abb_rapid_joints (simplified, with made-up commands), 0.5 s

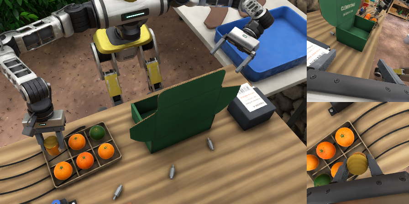R joints 105 70 -94 90 -95 86 35, 502 -431 930, 30 -8 -95, -26 -97 0, 45. L joints 41 76 -24 108 -49 64 -48, 431 237 995, 29 -85 -45, -94 -33 1, 110. Torso joints 290. Camera 1004 -308 1724, -55 24 -80, 39 92 2
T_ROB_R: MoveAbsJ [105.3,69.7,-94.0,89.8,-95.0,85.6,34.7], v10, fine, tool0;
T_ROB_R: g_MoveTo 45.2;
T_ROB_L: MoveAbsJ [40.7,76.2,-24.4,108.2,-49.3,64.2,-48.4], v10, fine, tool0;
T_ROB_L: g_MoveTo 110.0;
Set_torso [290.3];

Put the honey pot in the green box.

T_ROB_R: MoveAbsJ [109.5,65.3,-90.8,89.5,-93.2,93.0,38.1], v150, fine, tool0;
T_ROB_R: g_MoveTo 39.2;
